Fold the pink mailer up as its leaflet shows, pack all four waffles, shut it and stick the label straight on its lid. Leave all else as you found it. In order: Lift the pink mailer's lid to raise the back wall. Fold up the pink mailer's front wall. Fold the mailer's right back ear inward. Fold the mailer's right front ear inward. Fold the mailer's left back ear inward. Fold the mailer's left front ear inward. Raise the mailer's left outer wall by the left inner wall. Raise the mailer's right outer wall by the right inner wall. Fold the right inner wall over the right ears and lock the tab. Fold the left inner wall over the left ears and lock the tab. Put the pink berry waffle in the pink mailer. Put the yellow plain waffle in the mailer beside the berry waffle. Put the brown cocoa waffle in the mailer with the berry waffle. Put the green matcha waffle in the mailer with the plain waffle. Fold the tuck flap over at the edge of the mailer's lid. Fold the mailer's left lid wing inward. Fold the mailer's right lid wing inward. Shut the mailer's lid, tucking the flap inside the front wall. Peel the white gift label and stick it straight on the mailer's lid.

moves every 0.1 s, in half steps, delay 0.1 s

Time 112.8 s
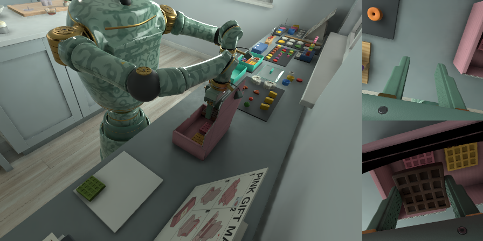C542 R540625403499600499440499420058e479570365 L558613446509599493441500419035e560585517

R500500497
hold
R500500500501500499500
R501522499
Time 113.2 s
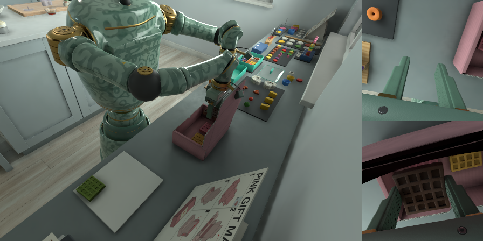C542 R541626404500600500440500420058e480570366 L558613446508599493441500419035e560585517

R505560494
R505586494e498562511
R503588497
R499566499
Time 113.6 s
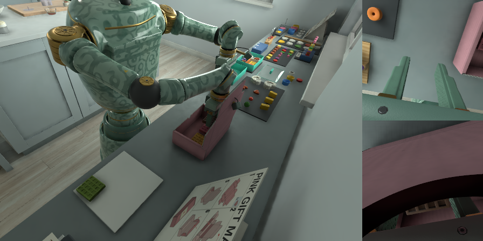C542 R542639403499600500440500420058e480578367 L558613446508599493441500419035e560585517

R497540500499500499500
R500518500
hold
hold
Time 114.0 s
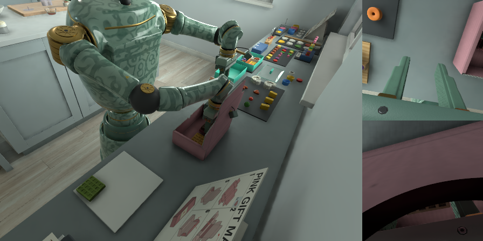C542 R542647403500600500440500420058e479585369 L558613446508599493441500419035e560585517

R497498500500500500514
hold
hold
R500480500
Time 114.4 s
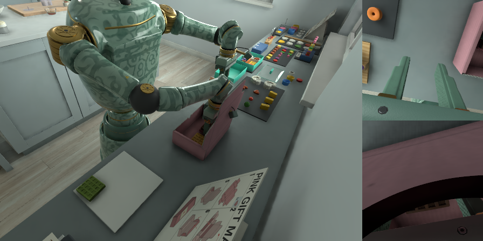C542 R542647403500600500440500420072e479585369 L558613446508599493441500419035e560585517

R499448501
R494416498
R485394490
R461410468
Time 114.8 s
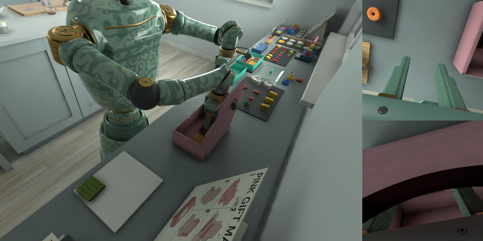C542 R541634402500600500440500420072e479579367 L558613446508599493441500419035e560585517

R433444440
R413474420501498501500
R405488414
R404492415e406500422
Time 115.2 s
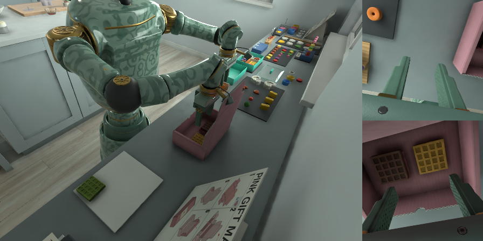C542 R530624391501600500441500419072e469570352 L558613446508599493441500419035e560585517

R404492415e399502433
R406494417e394500441
R403494417e389498450
R399498421499498501500e383500458
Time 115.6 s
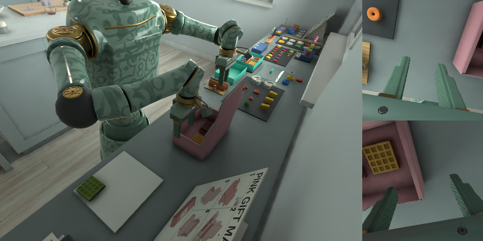C542 R507622372501600500441501419072e447570337 L558613446508599493441500419035e560585517

R392500429e379502468
R387502438499496501500
R386504445
R383506448500496503500
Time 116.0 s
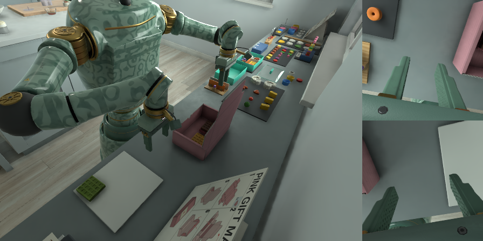C542 R485622357501600500443500418072e421570330 L558613446508599493441500419035e560585517

R382508446
R382510446500496500500
R382510446
R385518446499498501500
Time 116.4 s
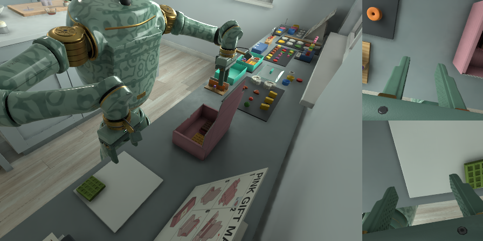C542 R463623348501600500445500417072e393570332 L558613446508599493441500419035e560585517

R392534444499498501500
R408542448499498501500
R426540456
R454526473
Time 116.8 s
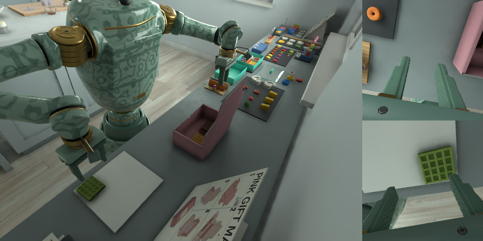C542 R439630335500600500446500416072e369566343 L558613446508599493441500419035e560585517

R481512488
hold
hold
R501504499
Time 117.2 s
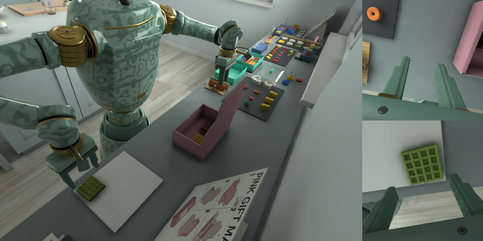C542 R435633333500600500446500416072e365564346 L558613446508599493441500419035e560585517

R509530492
R516558488
R514566491
R505558497
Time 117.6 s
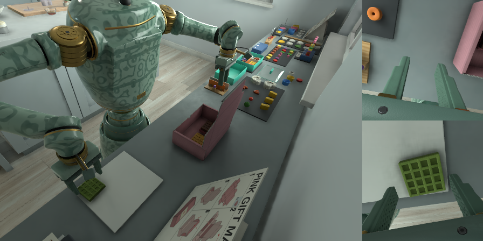C542 R437641331500600501446500416072e368566344 L558613446509599493441500419035e560585517

R500540500
R499526501
R500512500
hold
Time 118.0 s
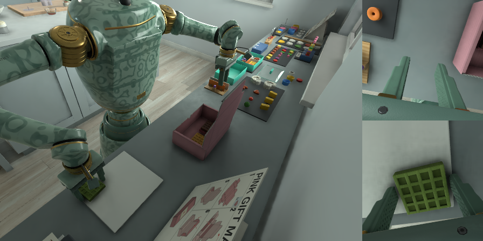C542 R438649331500600501446500416072e371568342 L558613446509599493441500419035e560585517

hold
hold
hold
R499500501
